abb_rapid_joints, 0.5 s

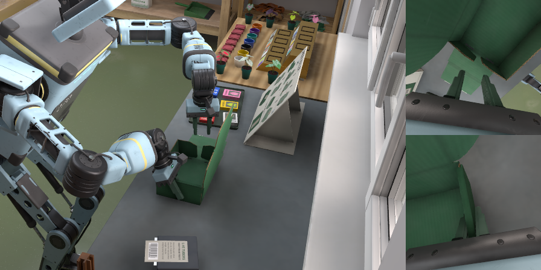R joints 106 32 -99 110 42 -77 89, 540 -113 25, 50 -1 -86, -2 -100 0, 9. L joints 123 29 -97 96 87 -86 -3, 536 135 116, 5 6 -100, -94 -34 -6, 35. Torso joints 358. Base. Camera 862 -1343 1108, -18 81 -55, 96 26 8
T_ROB_R: MoveAbsJ [106.3,31.9,-98.9,110.3,41.8,-76.6,88.7], vmax, fine, tool0;
T_ROB_R: g_MoveTo 9.3;
T_ROB_L: MoveAbsJ [122.8,29.5,-97.3,95.9,87.4,-85.7,-3.4], vmax, fine, tool0;
T_ROB_L: g_MoveTo 35.2;
Set_torso [357.8];
Set_base [0.0,0.0,0.0];

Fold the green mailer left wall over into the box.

T_ROB_R: MoveAbsJ [105.6,31.7,-99.3,109.6,41.0,-76.0,88.8], vmax, fine, tool0;
T_ROB_R: g_MoveTo 7.3;
T_ROB_L: MoveAbsJ [124.6,37.5,-99.4,102.6,85.6,-87.9,16.4], vmax, fine, tool0;
T_ROB_L: g_MoveTo 27.2;
